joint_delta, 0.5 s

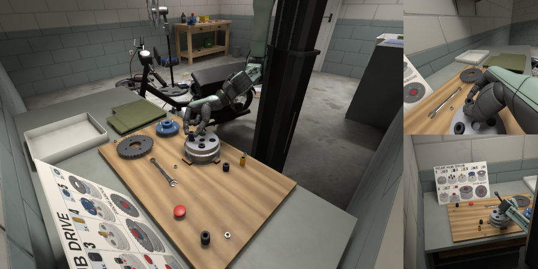R joints -46 -14 113 -45 -67 117, 488 221 124, 53 45 -72, 65 -76 0, 7, tips 20 37 148, 21 73 150, 8 54 76, -13 51 68. Torso joints 747. Base. Camera 668 815 534, -29 -77 -56, -93 36 -2

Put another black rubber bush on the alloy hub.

R495499497491490510493t501511497i502489496m500500500r500500500 B500500500
